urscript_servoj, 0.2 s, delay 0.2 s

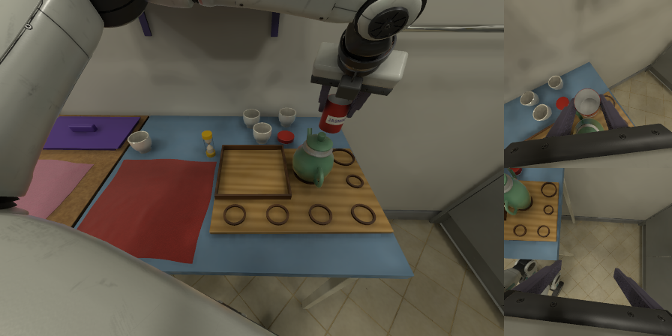R joints 126 77 -96 118 105 -99 26, 395 -338 959, 24 7 -97, 30 -95 0, 128. L joints 119 11 -107 85 85 -72 77, 599 16 950, 58 2 -82, 3 -100 -1, 54. Torso joints 219. Base. Camera 142 32 1187, 62 27 -74, 41 -91 0
servoj([2.1938, 1.3408, -1.6746, 2.0585, 1.8293, -1.7203, 0.4492]) # right
rq_move(0) # right
servoj([2.0826, 0.1902, -1.8703, 1.4849, 1.4881, -1.2652, 1.3409]) # left
rq_move(147) # left
set_torso([0.219])
set_base([0.000, 0.000, 0.0000])

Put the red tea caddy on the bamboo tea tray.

servoj([1.9477, 0.0507, -1.9163, 1.3549, 1.4026, -1.1245, 1.3099]) # left
rq_move(164) # left
set_base([0.000, 0.000, -0.0002])
